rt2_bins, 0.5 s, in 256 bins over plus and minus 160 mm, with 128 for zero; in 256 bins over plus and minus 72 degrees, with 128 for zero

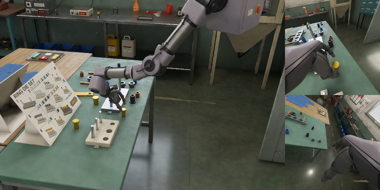R 449 -425 377, 0 0 -100, 100 0 0, 96, tips 15 -12 123, 26 105 124, 5 106 125, -16 106 122, -40 102 103. L 418 319 75, -39 -22 -89, -51 86 1, 31, tips 14 -15 124, 23 -78 126, 5 -44 74, -11 -40 66, -27 -37 59. Base. Camera -495 1273 869, 55 -68 -48, -77 -63 2

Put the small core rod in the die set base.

0 128 128 128 128 128 128 0 128 128 128 128 128 128 128 128 128 128 128 128 128 128 128 127 145 141 131 123 131 174 128 128 128 128 128 128 128 128 128 128 128 128 128 128 128 128 128 128
